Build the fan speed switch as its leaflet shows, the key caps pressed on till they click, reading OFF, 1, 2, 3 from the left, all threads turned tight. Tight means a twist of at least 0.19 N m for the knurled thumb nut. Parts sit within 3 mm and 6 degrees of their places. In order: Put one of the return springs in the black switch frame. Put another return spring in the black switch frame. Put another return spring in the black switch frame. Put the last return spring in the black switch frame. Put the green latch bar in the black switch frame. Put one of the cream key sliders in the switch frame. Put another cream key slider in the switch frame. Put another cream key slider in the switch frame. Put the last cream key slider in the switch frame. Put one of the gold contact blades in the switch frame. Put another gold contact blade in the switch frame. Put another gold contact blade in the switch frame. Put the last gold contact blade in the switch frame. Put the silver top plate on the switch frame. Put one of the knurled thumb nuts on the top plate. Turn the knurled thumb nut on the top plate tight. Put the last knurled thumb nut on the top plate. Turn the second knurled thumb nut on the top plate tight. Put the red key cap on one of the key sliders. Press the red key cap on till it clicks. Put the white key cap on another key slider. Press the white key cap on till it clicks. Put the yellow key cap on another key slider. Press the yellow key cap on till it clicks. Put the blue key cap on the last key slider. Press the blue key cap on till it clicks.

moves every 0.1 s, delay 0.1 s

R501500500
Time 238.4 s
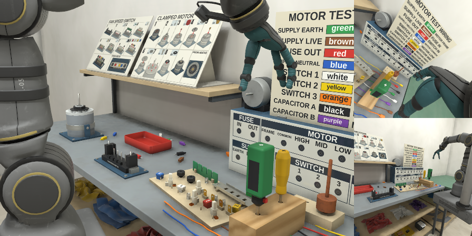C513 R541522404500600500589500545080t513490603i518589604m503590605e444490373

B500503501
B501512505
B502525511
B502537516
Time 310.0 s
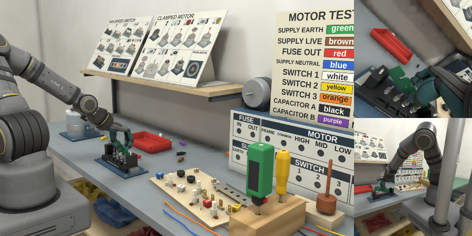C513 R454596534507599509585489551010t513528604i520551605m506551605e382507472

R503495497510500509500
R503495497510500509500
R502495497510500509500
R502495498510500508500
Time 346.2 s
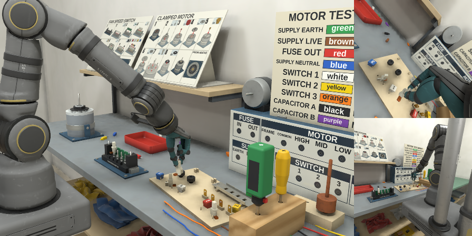C513 R501582472500600500576500565000t513530605i513547606m506537555e422491442

R455482557501503499500t502511497m500501498
R454486558501503499500
R453489558
R452493559501503500500
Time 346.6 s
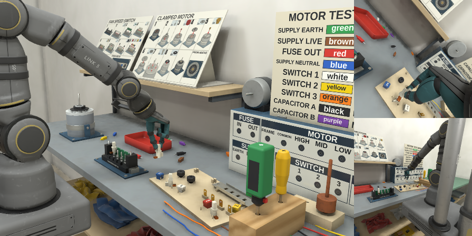C513 R486577490501600500578499563000t513529605i513547606m506538553e412490435

R451496559
R451499560501503500500
R451502560
R451506560501503500500
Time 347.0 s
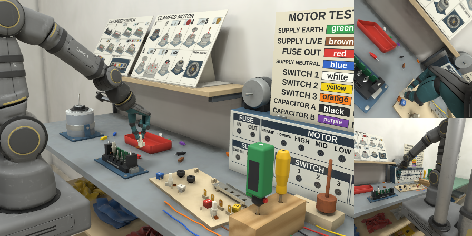C513 R471576509501600500579499561000t513529605i513547606m506538552e407490438

R452510559
R455514555502502500500
R460517550502502500500
R470518537
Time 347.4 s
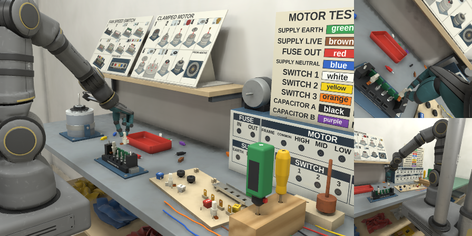C513 R456579526502600500581499559000t513529605i513547606m506538552e413490445

R481517525502501499500
R491512513
hold
hold
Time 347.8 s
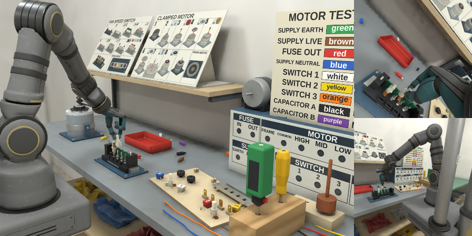C513 R450584534502600501582498558000t513529605i513547606m506538552e423492452

hold
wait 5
R501499499
hold
hold
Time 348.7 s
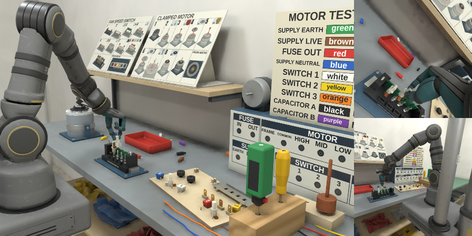C513 R450585535503600501582497558000t513529605i513547606m506538552e424493453

R501500499
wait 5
R501501500500499501500
R501503500499498501500
R501505501499497502500
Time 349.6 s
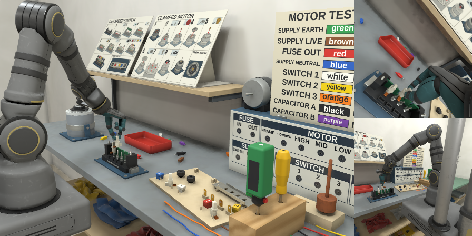C513 R450585535502600501581497558000t513529605i513547606m506538552e424492453

R501506501498497502500
R501509501
R501512500
R501514500
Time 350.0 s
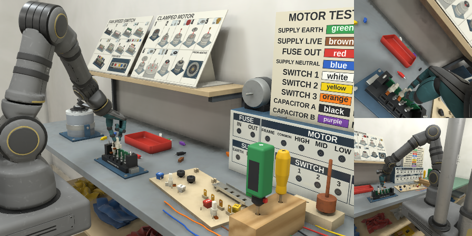C513 R450587535501600500580500560000t513529605i513547606m506538552e426493454

R501515499
R501511499
hold
R500502500
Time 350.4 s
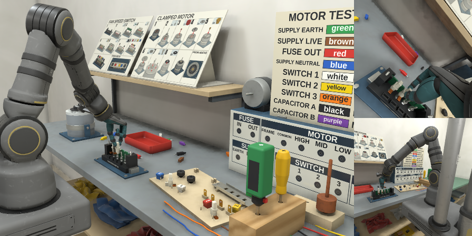C513 R450591535500600499580500561000t513529605i513547606m506538552e428494456

hold
hold
Rt501509497i501492497
Rt500503499i500497499
Rt500499500i500501500
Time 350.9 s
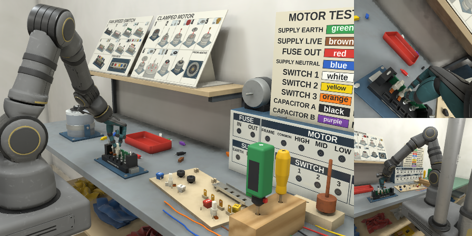C513 R450592535500600499580500561001t513529605i513547606m506538552e429495457

Rt500498500i500501500
Rt500498500i500501500
Rt500498500i500502500
Rt500496500i499505500m500500501
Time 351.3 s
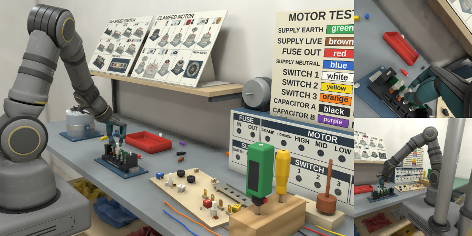C513 R450592535500600499580500561004t513527605i513549606m506538552e429495457

Rt500498500m500500502
Rt500500499i500502499m500499506
Rm500499507
Rt500501500
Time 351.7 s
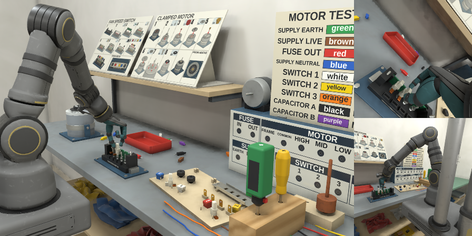C513 R450592535500600499580500561007t513525604i513553606m506537557e429495457

Rm500500502
Rm500500502
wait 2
R501494499t500498500i500502500m499500501
R501487497
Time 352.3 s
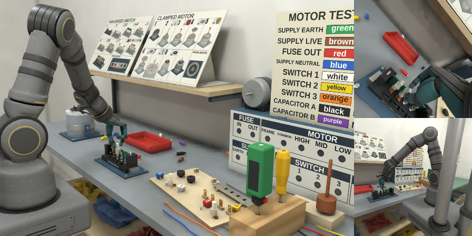C513 R450592535500600499580500561006t513526605i513553605m506537561e429495457

R502477490500498500500m500500501
R502471482500495500500
R506470475499490500500
R510474472499484500500
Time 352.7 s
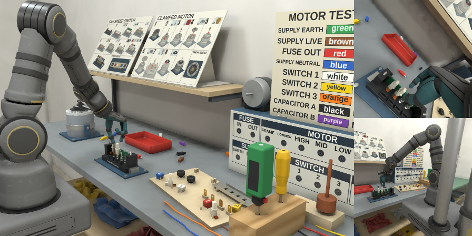C513 R450586532500600499578500562009t513524605i513554605m505537562e423492452

R514477472500480500500
R518481475501477500500
R520485477502474500500
R521489478501472500500
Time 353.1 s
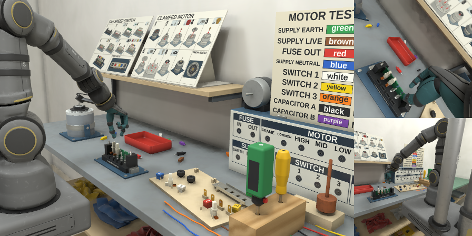C513 R453579523500600498565502576009t513524605i513555605m505537562e409490443

R522494478501470500500
R523497477500468500500
R524500477500464500500
R527501476501460500500
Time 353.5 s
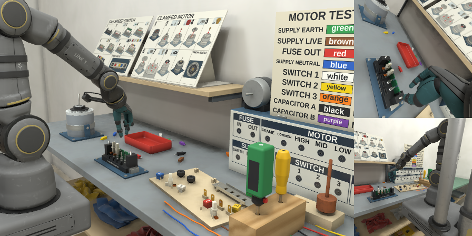C513 R459576516500600498539502592009t513524605i513555605m505537562e411490438

R529503476502456500500
R531505476502454500500
R531507476501453500500
R531509476501453500500
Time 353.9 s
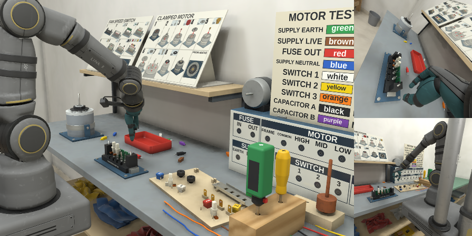C513 R468577508500600499495501600009t513524605i513555605m505537562e418490443

R530510476500454500500
R530512476500454501500
R529513476500454501500
R529514476500454501500
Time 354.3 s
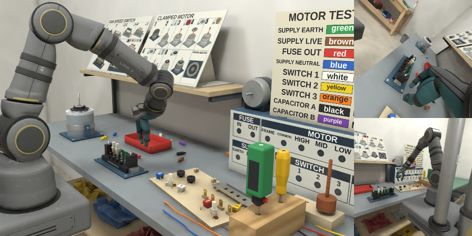C513 R477580501501600499446501584009t513524605i513555605m505537562e431495454

R529515477500454500500
R530517478500454500500
R529518478499456500500
R529519478499459501500e530532517
